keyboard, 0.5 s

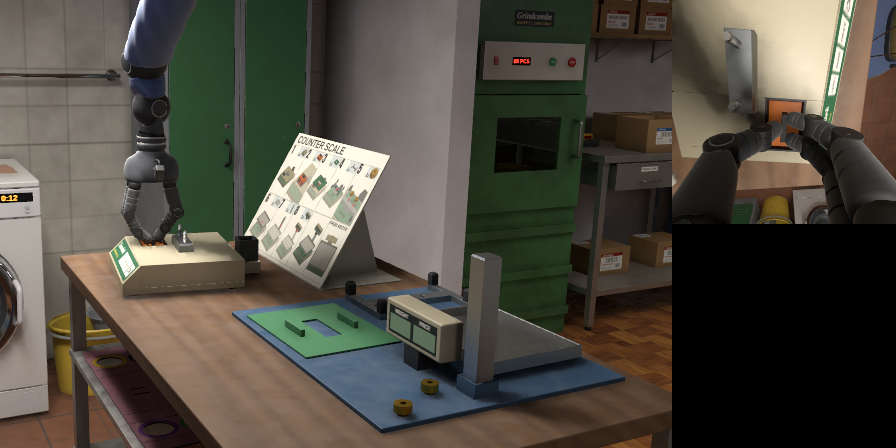R -372 413 1765, 0 100 0, -94 -1 -35, 3, tips 0 -14 176, 15 12 178, -15 12 177. Base. Camera 493, 1 21 98, 100 -3 0

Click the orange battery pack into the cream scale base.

> r14 z4 thumb 0 -5 1 index 0 5 1 middle 0 5 1
